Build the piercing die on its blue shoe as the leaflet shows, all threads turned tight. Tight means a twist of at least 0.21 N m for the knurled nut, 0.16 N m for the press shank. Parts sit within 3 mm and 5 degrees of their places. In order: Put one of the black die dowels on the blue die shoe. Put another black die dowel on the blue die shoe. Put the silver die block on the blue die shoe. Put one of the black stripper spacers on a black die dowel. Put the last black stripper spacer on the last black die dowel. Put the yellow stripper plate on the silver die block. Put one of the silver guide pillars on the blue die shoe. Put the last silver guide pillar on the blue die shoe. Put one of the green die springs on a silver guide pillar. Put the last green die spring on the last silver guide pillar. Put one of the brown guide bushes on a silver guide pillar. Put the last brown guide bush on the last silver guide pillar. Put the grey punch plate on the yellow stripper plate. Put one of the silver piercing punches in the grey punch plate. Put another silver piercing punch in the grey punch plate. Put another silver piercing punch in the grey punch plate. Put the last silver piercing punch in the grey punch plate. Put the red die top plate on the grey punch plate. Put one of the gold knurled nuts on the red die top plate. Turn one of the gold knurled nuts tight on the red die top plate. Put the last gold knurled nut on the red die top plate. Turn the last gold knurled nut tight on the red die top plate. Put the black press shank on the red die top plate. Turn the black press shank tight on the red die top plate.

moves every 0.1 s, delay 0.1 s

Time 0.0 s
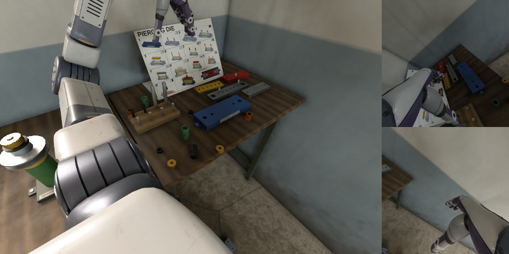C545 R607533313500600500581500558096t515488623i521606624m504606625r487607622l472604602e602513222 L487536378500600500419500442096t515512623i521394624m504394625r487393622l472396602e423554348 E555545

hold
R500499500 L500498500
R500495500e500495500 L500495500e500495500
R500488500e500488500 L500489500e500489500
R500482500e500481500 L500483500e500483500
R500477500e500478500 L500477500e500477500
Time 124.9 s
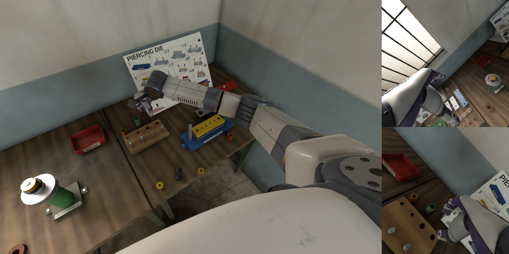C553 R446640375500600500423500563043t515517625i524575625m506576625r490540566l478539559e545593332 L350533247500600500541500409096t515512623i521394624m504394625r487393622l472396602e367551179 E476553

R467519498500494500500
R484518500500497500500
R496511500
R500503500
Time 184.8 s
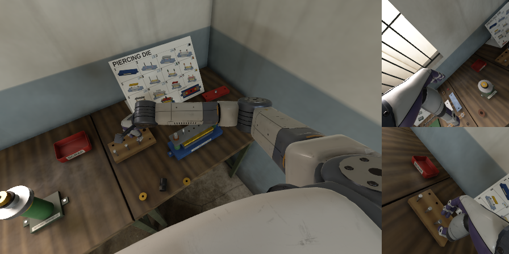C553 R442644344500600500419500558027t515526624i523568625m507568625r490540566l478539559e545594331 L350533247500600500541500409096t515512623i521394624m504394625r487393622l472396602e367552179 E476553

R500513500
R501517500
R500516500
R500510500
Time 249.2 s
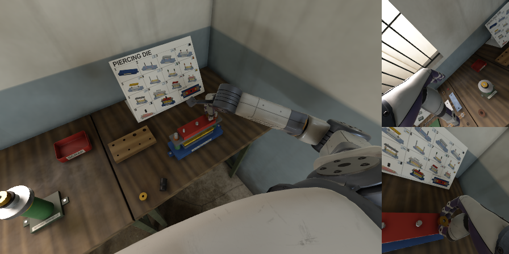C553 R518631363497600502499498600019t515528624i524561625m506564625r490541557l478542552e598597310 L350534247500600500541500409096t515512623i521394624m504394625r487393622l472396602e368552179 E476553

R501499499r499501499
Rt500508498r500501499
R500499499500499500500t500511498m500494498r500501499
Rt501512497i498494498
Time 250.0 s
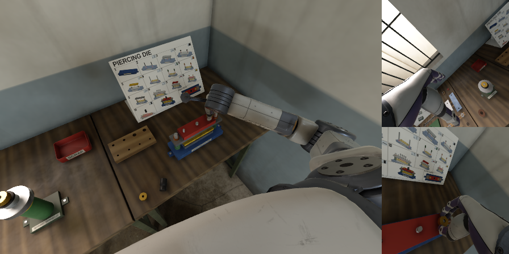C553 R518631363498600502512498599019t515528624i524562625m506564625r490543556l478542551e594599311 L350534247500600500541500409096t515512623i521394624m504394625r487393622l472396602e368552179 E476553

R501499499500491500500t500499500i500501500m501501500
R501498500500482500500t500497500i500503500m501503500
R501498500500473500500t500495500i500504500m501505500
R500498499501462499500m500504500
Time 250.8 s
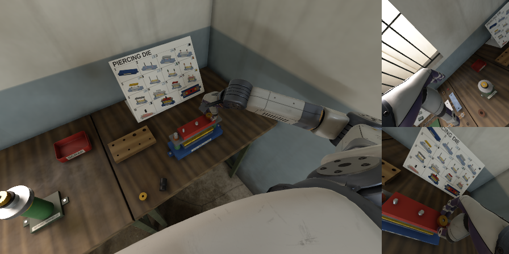C553 R518631363499600502450498587031t515523624i524568625m507570625r490542557l478542551e608586309 L350533247500600500541500409096t515512623i521394624m504394625r487393622l472396602e367552179 E476553

R499499501501453501500i500501500m499500500r500499504l501499503e506477506
R500499501501454501500r500499503l501499505
R500499502501454501500r500500502l500499504
R499501501501458500500r500500502
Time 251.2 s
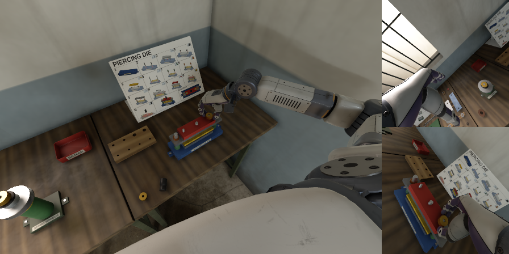C553 R518631363499600502409499541031t515524624i524570625m506570625r490540561l479540555e610577310 L350534247500600500541500409096t515512623i521394624m504394625r487393622l472396602e367552179 E476553

R499501500500463500500r500500502
R499501500500475500500r500500502l501500501
Rr500500502
R500500500500497500500r500500502
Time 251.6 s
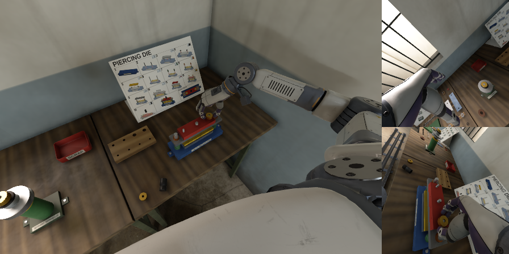C553 R518631363498600502400498494031t515524624i524570625m506570625r490540564l479539559e605580315 L350534247500600500541500409096t515512623i521394624m504394625r487393622l472396602e367552179 E476553

hold
hold
Rt500505500i500495500m500495500
R500501501500501500500
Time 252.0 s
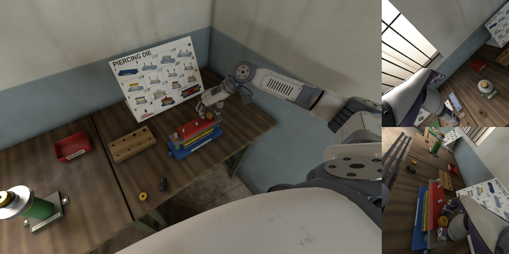C553 R518631363498600502400498491031t515524624i524570625m506570625r490540566l479539559e604581315 L350534247500600500541500409096t515512623i521394624m504394625r487393622l472396602e367552179 E476553

R500501500500502500500i500495500m500495500
R501500500500502500500t500499500i500494500m500495500
R500500500500502500500m500495500
R500500500500504500500t500502500i499499500m500499500
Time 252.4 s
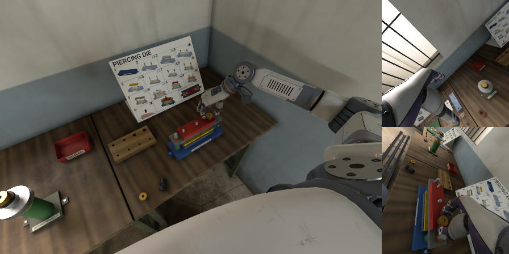C553 R518631363498600502400498493023t515526624i524564626m506564626r490540566l479539559e605581315 L350534247500600500541500409096t515512623i521394624m504394625r487393622l472396602e367552179 E476553

R501501500500511500500t500508498i499497498m500497498r500500499
R501500500500520501500t501514497i499495498m500496497r500500497l500500498
R501500500499533501500t502515496i499493498m500493497
R500500500499542501500r500500497l501500497e514497486
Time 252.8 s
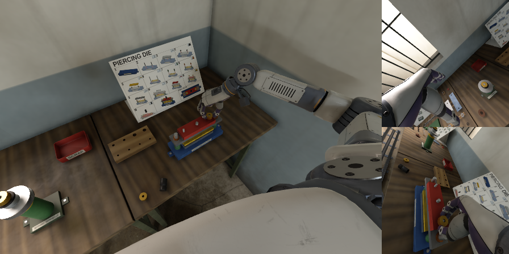C553 R518631363498600502400498506021t514528624i524563625m506564625r490540565l479539559e607579313 L350534247500600500541500409096t515512623i521394624m504394625r487393622l472396602e367552179 E476553

R500500499499546501500i498492498m500492497r500500497e509507485
R500500499499547501500r500500497l501501497
R500500500499549501500r500500497
R500500500499550501500
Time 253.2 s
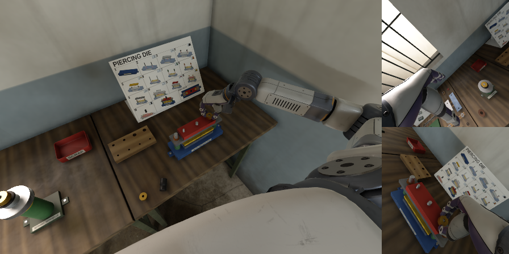C553 R518631363498600501419498559020t514529624i524563626m507564625r490540561l479539555e611581308 L350534247500600500541500409096t515512623i521394624m504394625r487393622l472396602e367552179 E476553

R500500500500551501500r500501497l500500498
R500500500499552500500
R500500500499547500500
R500499500499540500500m499492497r499501499l500501499
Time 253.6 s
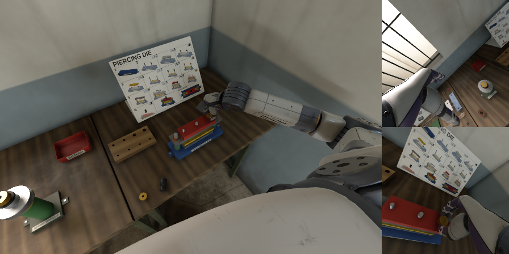C553 R518631363497600502473497596020t515528624i524563626m507564625r491541558l479540553e604592308 L350534247500600500541500409096t515512623i521394624m504394625r487393622l472396602e367552179 E476553

R500499500500526500500
R500499500500513499500
Rt502513497i499493498m500493498r500501499l500501499
Rt502509498i500495498m500495498
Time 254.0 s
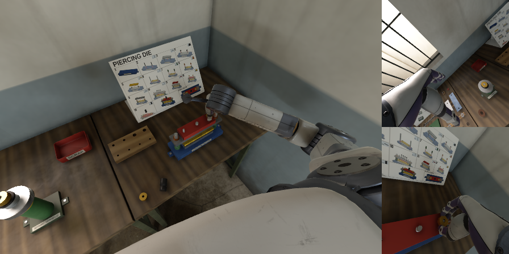C553 R518631363498600502511498599020t515528624i523563626m506563625r490541557l479541552e594601310 L350534247500600500541500409096t515512623i521394624m504394625r487393622l472396602e368552179 E476553

Rr500501499
R501500499500498500500t501506499i499497499m500497499
R501499499500495500500t500502500i499499500m500499500
R501499499500489500500t500499500i499502500m500501500r500499500
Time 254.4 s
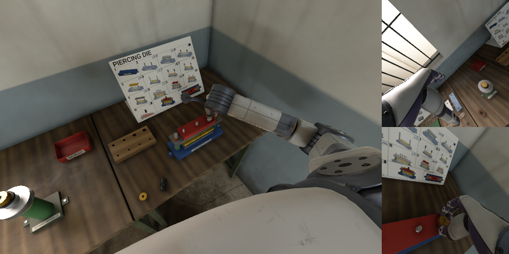C553 R518631363498600502511498599021t515527624i524563625m506564625r490542556l478542551e594601310 L350534247500600500541500409096t515512623i521394624m504394625r487393622l472396602e367552179 E476553

R500498500500481500500t500497500i500503500m500504500
R500498500500472500500t499495500i500507500m500506500r500499502l500499501
R500498500500462499500t500496500
R500500499501455499500t500499500i500503500r500499505l501498505
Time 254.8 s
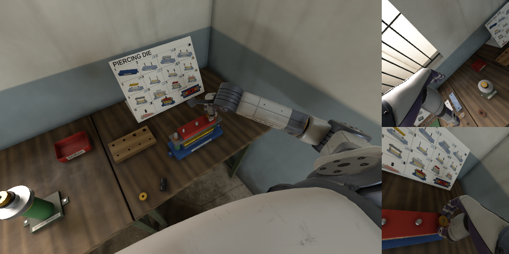C553 R518631363498600502483498598030t515523625i524569626m506569626r490541557l478541552e600596309 L350534247500600500541500409096t515512623i521394624m504394625r487393622l472396602e367552179 E476553

R500500500501452500500l501499504
R500500500501452500500
R501499501501453500500r500500502l500500502
R500500501501453500500r500500502
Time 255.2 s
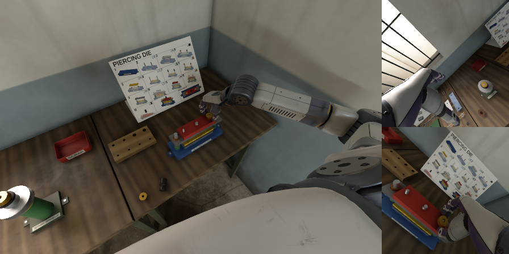C553 R518631363499600502428498569032t515523624i524570626m506570626r490540561l479540556e609584308 L350534247500600500541500409096t515512623i521394624m504394625r487393622l472396602e367552179 E476553

R500501501500453500500r500500502l500500502
R500501500500454500500r500500502l500500502
R500501500500459500500r500500502
R499501500501466500500r500500502l500500502
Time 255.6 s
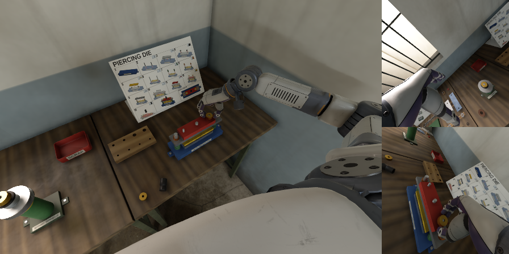C553 R518631363499600502401498516032t515523624i524570626m506570626r490540564l478539558e608580311 L350534247500600500541500409096t515512623i521394624m504394625r487393622l472396602e367552179 E476553

R499501500500479500500
R500501500500490500500l501500501
hold
R500500500500500500500
